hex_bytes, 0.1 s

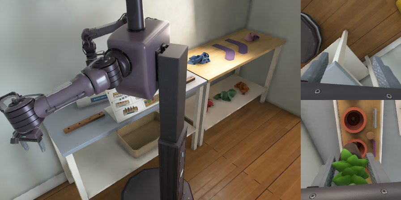R -413 803 1407, 0 100 0, 40 0 -92, 51. L -589 829 762, 0 100 0, -99 0 12, 75. Base. Camera 985, -2 59 81, 100 4 0

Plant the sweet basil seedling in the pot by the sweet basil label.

6EC825827800800800915803803802800800800529800800800
